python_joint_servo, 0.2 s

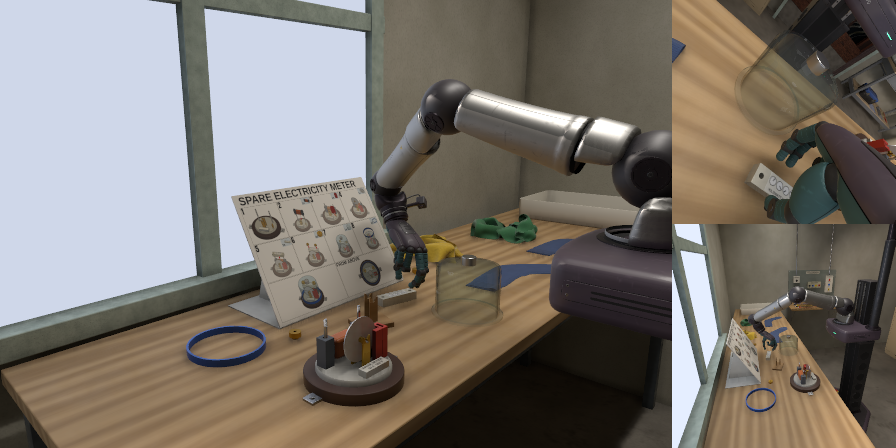R joints -5 74 -35 57 -142 -93 -18, 568 -80 52, 10 12 -99, -97 23 -7, 42, tips 15 18 124, 23 75 125, 6 76 125, -10 40 66, -22 39 60. Torso joints 734. Base. Camera -126 844 439, 69 -69 -21, -71 -71 -2
arm.servo_j([-0.088, 1.291, -0.613, 0.994, -2.487, -1.626, -0.319])
arm.gripper.move(0.042)
arm.move_thumb(0.015, 0.018, 0.124)
arm.move_index(0.023, 0.075, 0.125)
arm.move_middle(0.006, 0.076, 0.125)
arm.move_ring(-0.010, 0.040, 0.066)
arm.move_little(-0.022, 0.039, 0.060)
torso.move(0.734)
base.move(0.000, 0.000, 0.000)

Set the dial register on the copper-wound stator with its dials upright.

arm.servo_j([-0.084, 1.327, -0.605, 0.978, -2.476, -1.604, -0.317])
arm.gripper.move(0.035)
arm.move_thumb(0.015, 0.024, 0.124)
arm.move_index(0.023, 0.070, 0.125)
arm.move_middle(0.006, 0.069, 0.125)
arm.move_little(-0.021, 0.039, 0.060)
